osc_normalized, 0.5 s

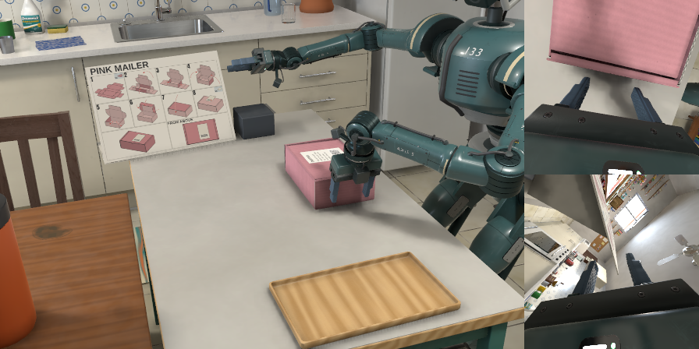R 612 -528 1014, 100 10 1, -9 85 51, 51. L 482 144 846, -1 -32 -95, -100 1 1, 75. Base. Camera 1000 1309 1515, -22 -87 -43, -96 27 -4

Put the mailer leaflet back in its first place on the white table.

[0.198, 0.025, 0.006, 0.000, 0.000, 0.000, 0.18, -0.013, -0.145, 0.001, 0.000, 0.000, 0.014, -0.36, 0.000, 0.000, 0.000]
